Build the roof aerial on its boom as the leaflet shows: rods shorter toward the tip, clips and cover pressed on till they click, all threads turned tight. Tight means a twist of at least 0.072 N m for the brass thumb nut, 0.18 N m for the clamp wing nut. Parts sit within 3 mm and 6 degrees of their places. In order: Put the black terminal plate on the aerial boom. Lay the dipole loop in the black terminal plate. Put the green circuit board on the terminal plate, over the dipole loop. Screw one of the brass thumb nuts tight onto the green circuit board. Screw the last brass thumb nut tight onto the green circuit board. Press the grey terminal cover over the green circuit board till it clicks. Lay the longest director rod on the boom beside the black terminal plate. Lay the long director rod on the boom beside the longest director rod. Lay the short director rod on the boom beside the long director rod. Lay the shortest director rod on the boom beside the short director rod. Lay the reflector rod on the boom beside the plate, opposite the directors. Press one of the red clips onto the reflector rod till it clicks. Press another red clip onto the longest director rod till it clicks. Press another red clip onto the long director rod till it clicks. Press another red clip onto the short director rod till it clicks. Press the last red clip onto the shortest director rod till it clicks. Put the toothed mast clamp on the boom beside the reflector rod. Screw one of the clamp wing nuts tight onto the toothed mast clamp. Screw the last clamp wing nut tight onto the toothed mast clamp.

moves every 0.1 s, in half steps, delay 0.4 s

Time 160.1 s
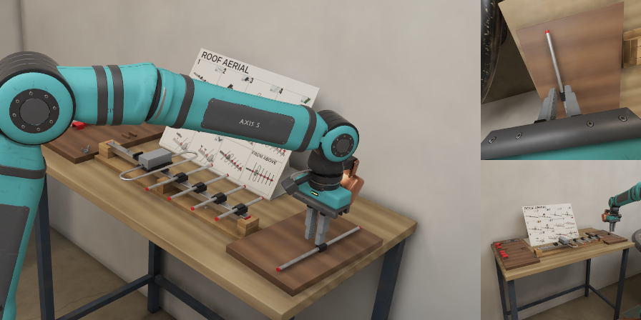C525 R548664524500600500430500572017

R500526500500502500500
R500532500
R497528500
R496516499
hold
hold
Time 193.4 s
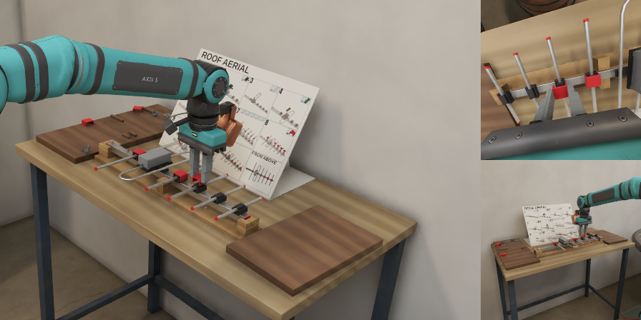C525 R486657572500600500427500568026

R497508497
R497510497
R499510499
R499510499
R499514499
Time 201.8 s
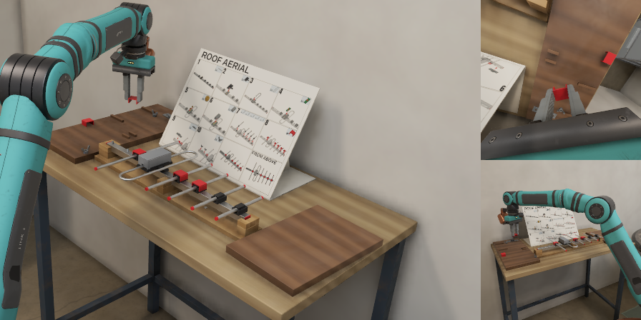C525 R431649671500600500402500520026

R566496367497520499500
R574496371499520498500
R579496375499520498500
R583496376499520498500
R586496379497518499500
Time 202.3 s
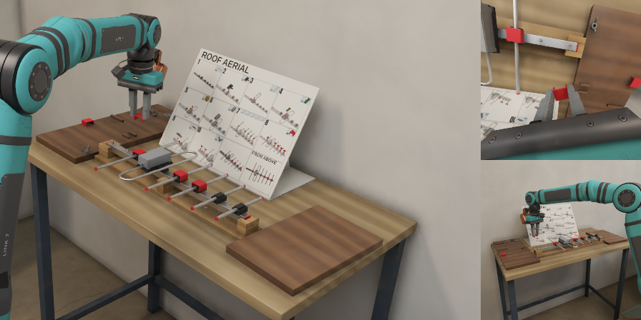C525 R442649639499600501407499536026

R586496379497518499500
R586496379499520498500
R585496377499520498500
R586496378499520498500
R587496379499520498500
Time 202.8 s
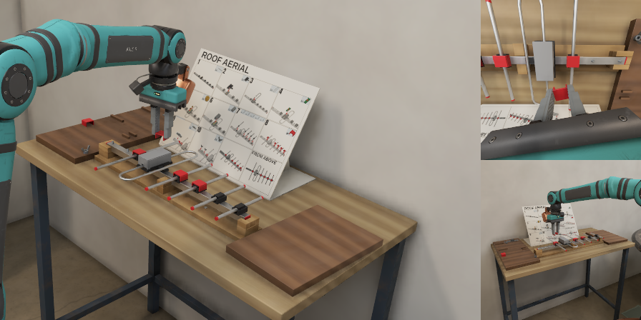C525 R460649611499600500413499550026

R587498379499518498500
R586502379499516498500
R580508386499510498500
R572516400
R553524427
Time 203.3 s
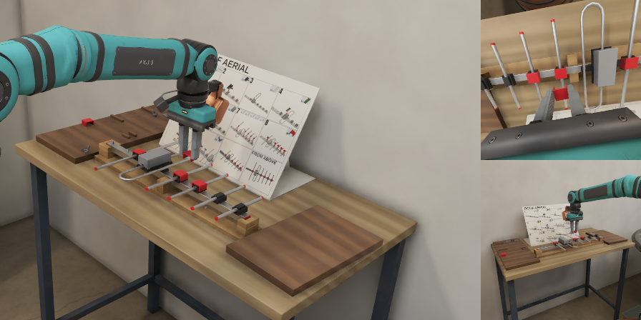C525 R480649584499600500422499563026

R532530455
R514524479
R505512493500500500500
hold
hold
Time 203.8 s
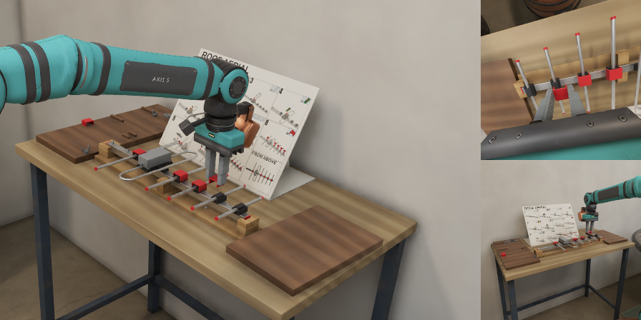C525 R496653562499600500426499568026

R499496499
hold
R499498499
R499502499500502500500
R499506499
R499508499
R499510499
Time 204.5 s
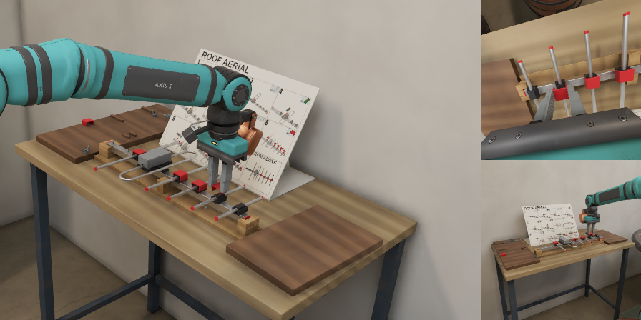C525 R497656560499600500426500568026

R499510499
R500508497
R500508497
R499508499
R499510499
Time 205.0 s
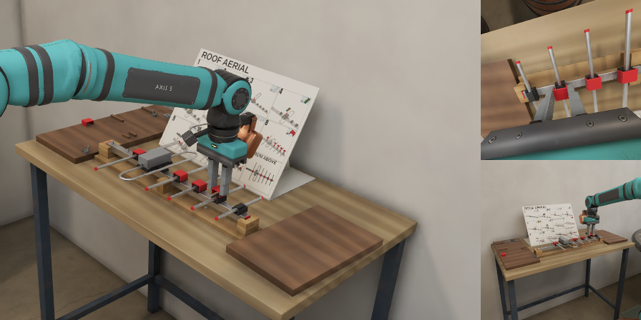C525 R497658560499600500427500568026

R499510499
R499510499
R499514499
R499518499
hold
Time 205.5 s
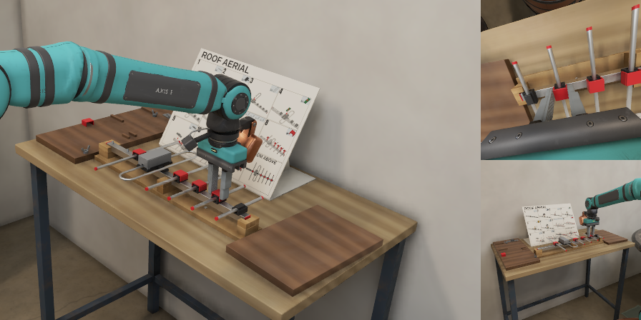C525 R497661561499600500427500568026

hold
R499510499
R499502499
R499498499
R499494499
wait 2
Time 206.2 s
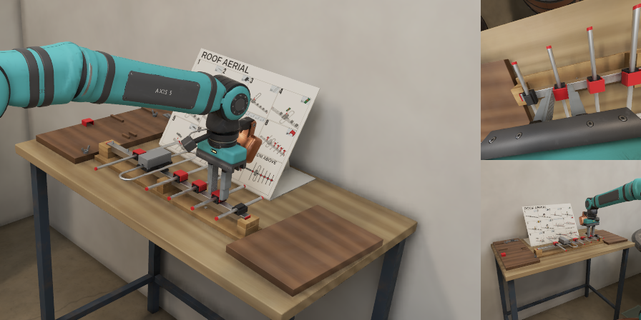C525 R497661561500600500427500568026

R497494497501500499510
R497494497501500499509
hold
hold
hold
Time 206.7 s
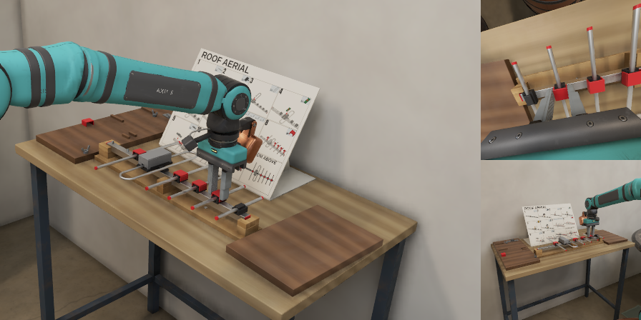C525 R497661561499600499427500568026

hold
R497474500
R491452508
R468440536500498500500
R443448565500494500500
R419464589500480500500
R409476602500466500500
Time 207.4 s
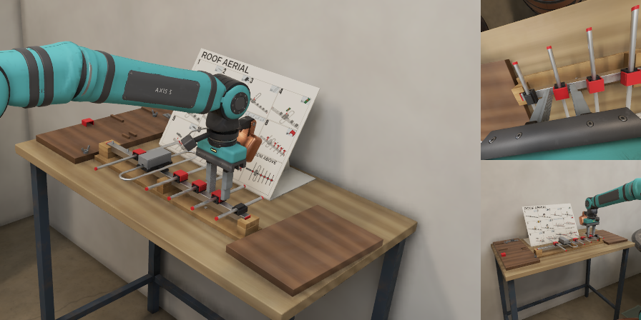C525 R497660561500600500427500568035

R402488607501454502500
R402494609501452502500
R401498609501450502500
R401498612501450502500
R401498612501450502500
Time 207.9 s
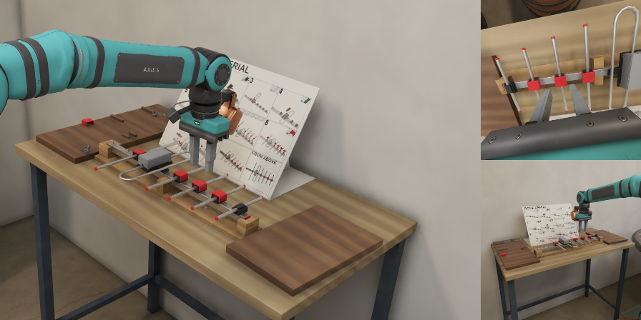C525 R484650575500600499420501560035

R401500611503452501503
R400498609502452501500
R402498609502452502500
R403498609500450502500
R401500611500450502500
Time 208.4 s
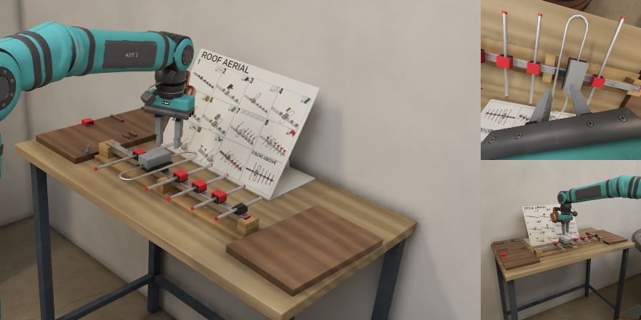C525 R462649601500600499403500525035

R401500611502450500500
R401498610502452500500
R401498610502452500500
R404500609501452502500
R403502611501450503500
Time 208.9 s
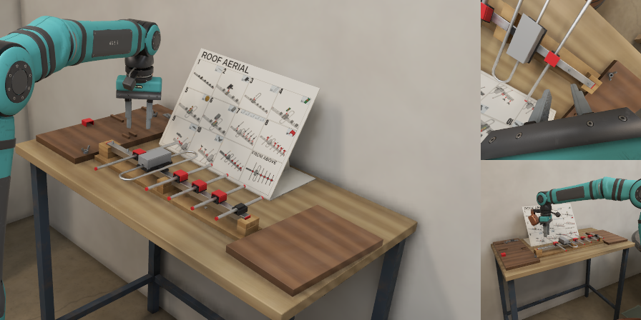C525 R440649626500600499401500487038

R403504609499452502500
R402514608500454500500
R406528603502460501500
R421548588502472501500
R442562566
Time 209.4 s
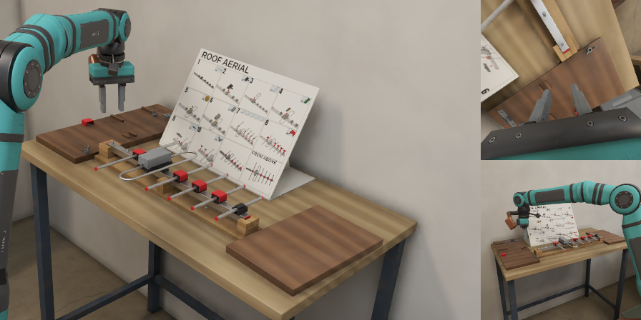C525 R418649652500600500413500451038

R465564539
R482554516
R494530503
hold
hold
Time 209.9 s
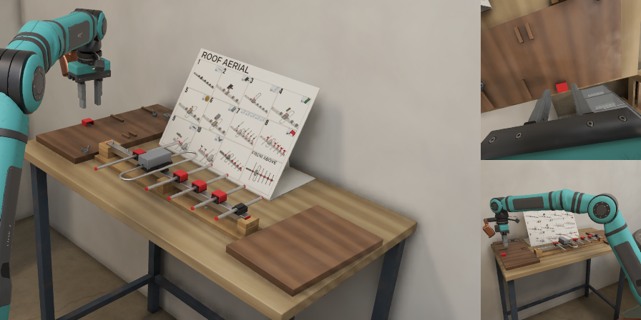C525 R399657674500600499429500429038

R499498499
hold
R497500497
R499508496
R500518494501500499500
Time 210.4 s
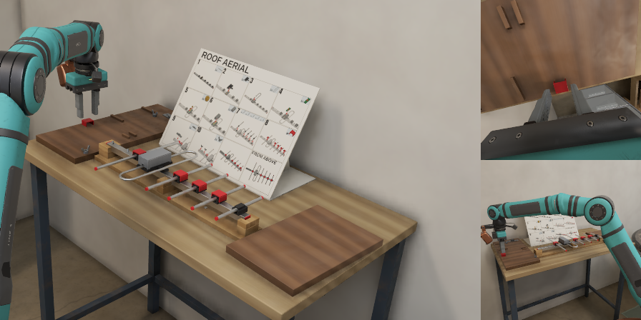C525 R397665676500600500429500429038

R500522497
R500520497
R499510499
hold
hold
R499498499500500500477
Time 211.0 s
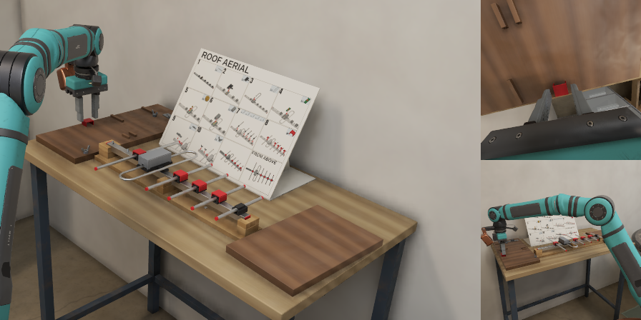C525 R397668676500600500429500429038

hold
hold
hold
hold
hold
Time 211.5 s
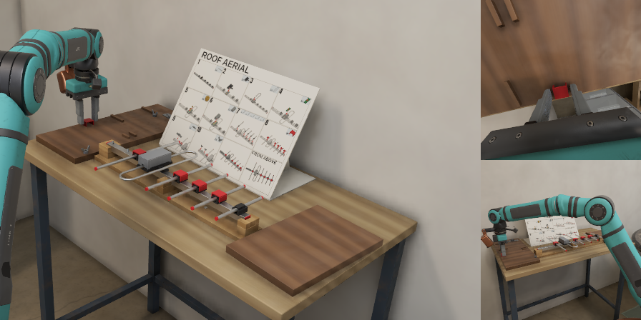C525 R397670676500600500429500429027

R501472496
R504446490
R520418475
R538408453500502500500
R562418426500516500500
R579436406500530500500
R592462394500540500500
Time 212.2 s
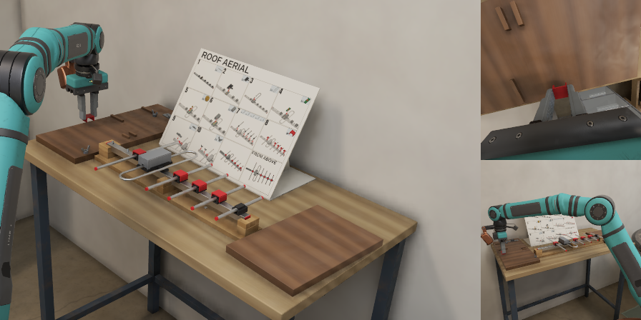C525 R398664675500600500429500429026

R596478390500544500500
R597490388498544499500
R596494388498544499500
R598496389499544497500
R598498388501546498500
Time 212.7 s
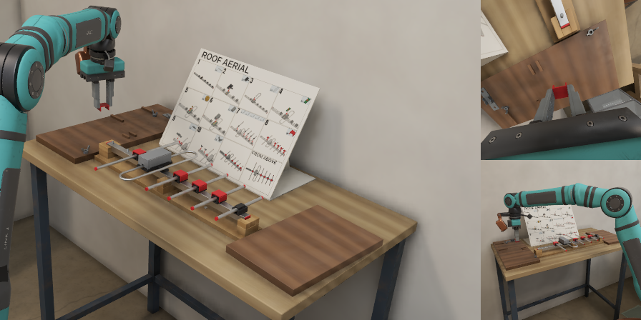C525 R414650657500600500417500444026

R597498386501546498500
R597496386500544500500
R599496388498544500500
R600496388498544498500
R599498386498544498500
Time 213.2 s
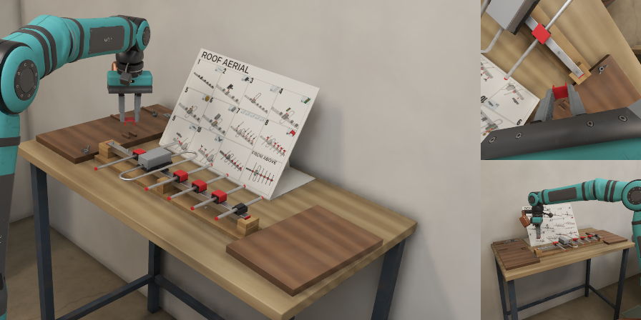C525 R437649632500600501403500476026

R597496387500544498500
R597498388500544498500
R598496388500544498500
R600498388498544498500
R600496387498544499500
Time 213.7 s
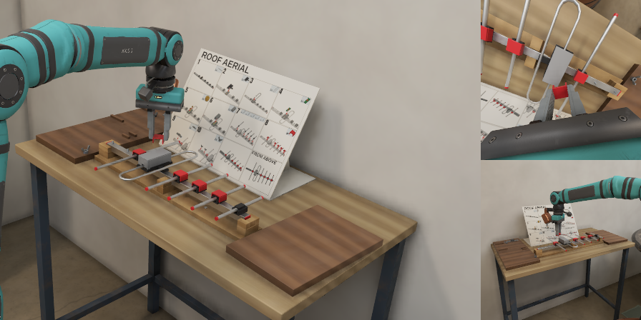C525 R459649606499600500401499511026

R599498388497544499500
R600498388499544498500
R599498389499540498500
R598504389499536498500
R590510396499522498500
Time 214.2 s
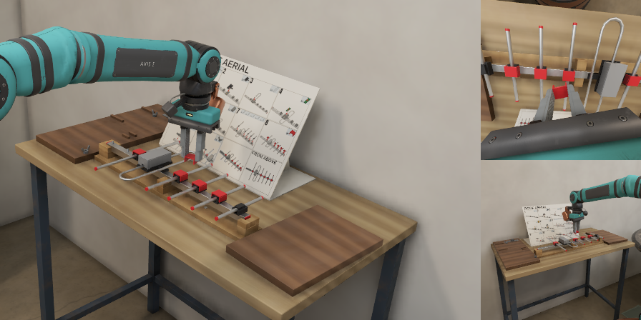C525 R482649581499600500411499545026

R579518411499510498500
R556526437
R531532463
R512524484
R503510494
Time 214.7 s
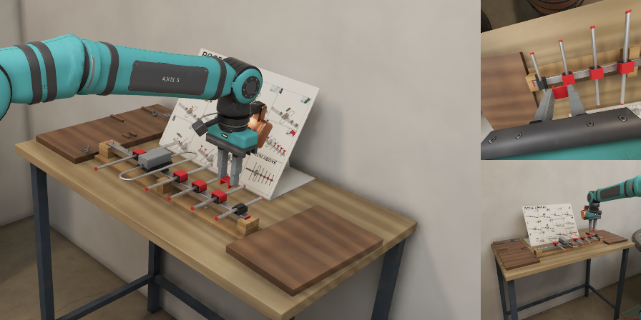C525 R504651557499600501426499567026

hold
hold
R499500499
R499502499
R499506499500502500500
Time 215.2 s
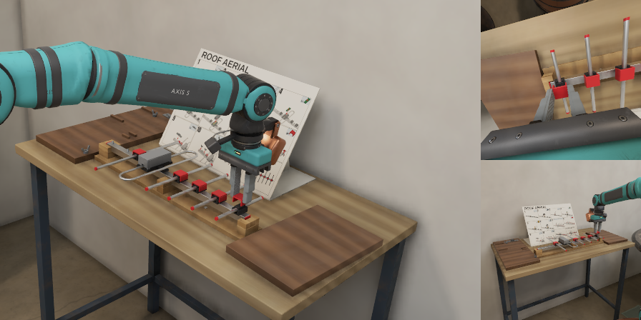C525 R510656550500600500426500567026

R499506499
R499508499
R499508499
R499510499
R497510497
R497510497
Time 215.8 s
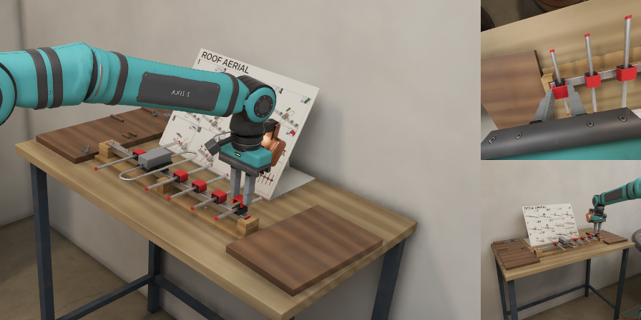C525 R510657550500600500427500568026

R499508496
R500508497
R499508499
R499512499
R499516499
